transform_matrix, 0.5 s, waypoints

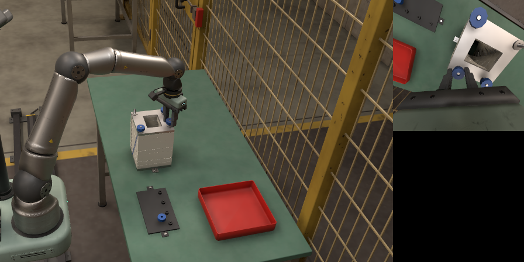R 536 212 206, 0 0 -100, -51 86 0, 29. Base. Camera 104 -1162 1281, 29 74 -61, 95 -30 10
matrix: -0.863 -0.505 0.003 0.536 -0.505 0.863 0.000 0.212 -0.003 -0.002 -1.000 0.206; gripper: 0.029
base: 0.000 0.000 0.000

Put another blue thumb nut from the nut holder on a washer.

matrix: -0.841 0.541 0.001 0.536 0.541 0.841 -0.003 0.212 -0.003 -0.002 -1.000 0.204; gripper: 0.000
